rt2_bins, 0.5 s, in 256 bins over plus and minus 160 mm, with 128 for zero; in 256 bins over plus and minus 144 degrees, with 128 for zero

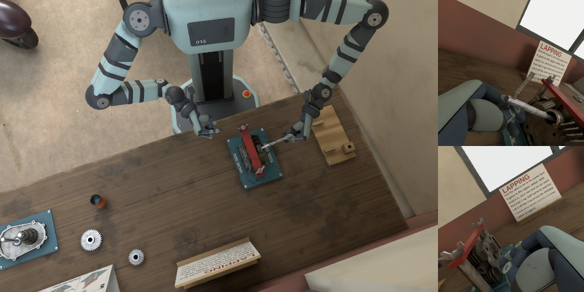R 377 -14 101, 28 95 -17, 96 -29 -1, 0, tips 17 37 67, 15 40 104, 5 37 62, -8 34 55. L 442 205 110, 18 -94 -30, -97 -22 10, 0, tips 12 -52 97, 18 -35 103, 3 -24 94, -9 -37 46. Base. Camera 834 -45 1335, -31 2 -95, 13 99 -2

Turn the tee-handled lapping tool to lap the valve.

0 128 128 128 128 128 128 255 128 128 128 128 128 128 128 128 128 128 128 128 122 124 134 125 176 142 255 128 128 128 128 128 128 128 128 128 128 128 128 128 128 128
